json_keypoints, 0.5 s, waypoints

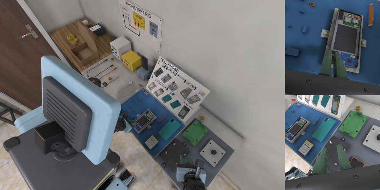R 370 -370 208, 58 40 -71, 57 -82 0, 22. L 382 10 38, 62 -10 -78, -15 -99 1, 7. Base. Camera 191 -296 945, 38 37 -85, 64 -77 -5
{"right": {"points": [300.1, -418.4, 293.1, 357.7, -352.6, 208.2, 381.9, -387.5, 208.3]}, "left": {"points": [308.7, 22.3, 132.1, 380.5, -2.9, 38.4, 384.5, 23.6, 38.1]}, "base": [0.0, 0.0, 0.000]}

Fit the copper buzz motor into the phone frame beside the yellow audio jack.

{"left": {"points": [308.6, 22.3, 133.1, 379.4, -10.3, 39.4, 385.6, 31.0, 39.1]}, "base": [-0.1, -0.1, 0.000]}
